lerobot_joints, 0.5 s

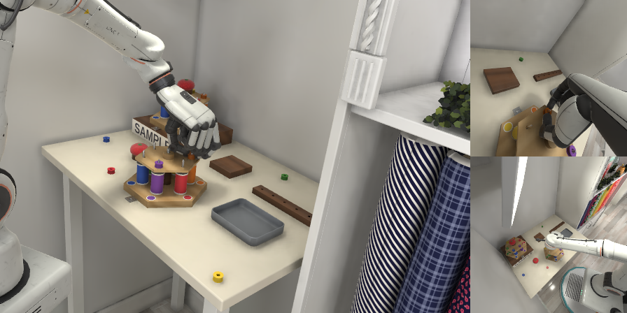R joints 4 9 110 -64 73 81, 561 -170 90, -1 -2 -100, 9 -100 2, 5, tips 25 47 154, 26 82 157, 9 64 89, -14 62 80, -31 59 73. Torso joints 422. Camera -412 -619 587, 86 30 -41, 37 -92 12
{"j1.pos": 4.2, "j2.pos": 8.9, "j3.pos": 110.3, "j4.pos": -63.8, "j5.pos": 73.3, "j6.pos": 81.2, "grip.pos": 3, "thumb_x.pos": 24.6, "thumb_y.pos": 46.8, "thumb_z.pos": 154.3, "index_x.pos": 25.6, "index_y.pos": 81.6, "index_z.pos": 156.6, "middle_x.pos": 9.5, "middle_y.pos": 63.8, "middle_z.pos": 89.3, "ring_x.pos": -14.2, "ring_y.pos": 61.5, "ring_z.pos": 79.7, "little_x.pos": -31.1, "little_y.pos": 59.5, "little_z.pos": 72.5, "t1.pos": 422.3}

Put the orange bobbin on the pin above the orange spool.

{"j1.pos": 4.3, "j2.pos": 8.9, "j3.pos": 110.2, "j4.pos": -63.8, "j5.pos": 73.4, "j6.pos": 81.0, "grip.pos": 7, "thumb_x.pos": 24.5, "thumb_y.pos": 43.8, "thumb_z.pos": 154.5, "index_x.pos": 25.5, "index_y.pos": 84.5, "index_z.pos": 156.8, "middle_x.pos": 9.5, "middle_y.pos": 63.4, "middle_z.pos": 89.1, "ring_x.pos": -14.6, "ring_y.pos": 61.2, "ring_z.pos": 79.8, "little_x.pos": -30.4, "little_y.pos": 59.1, "little_z.pos": 73.1, "t1.pos": 422.3}
